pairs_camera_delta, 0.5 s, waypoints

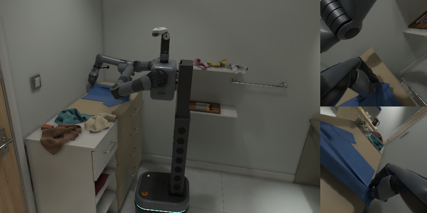R -595 -206 2247, -24 89 39, -21 35 -91, 0, tips 17 39 124, 24 54 125, 6 50 126, -13 47 121. L -271 -165 2188, -5 92 38, -20 36 -91, 1, tips 16 -34 124, 24 -50 125, 6 -52 125, -13 -48 122. Base. Camera 1735, 5 -92 -38

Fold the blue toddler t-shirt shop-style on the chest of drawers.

R: position x=+1 y=-23 z=-18 rotation rx=+0.2 ry=-0.3 rz=+0.8 thumb thumb_x=+2 thumb_y=+20 thumb_z=-8 index index_x=-1 index_y=-13 index_z=-5 middle middle_x=+0 middle_y=-8 middle_z=-4 ring ring_x=+0 ring_y=+0 ring_z=+0 | L: position x=+0 y=-22 z=-16 grip=-1 thumb thumb_x=+7 thumb_y=-41 thumb_z=-22 index index_x=-2 index_y=+24 index_z=-13 middle middle_x=+0 middle_y=+13 middle_z=-7 ring ring_x=+0 ring_y=+0 ring_z=+0 | base forward=+0 left=+0 turn_left=+0.0
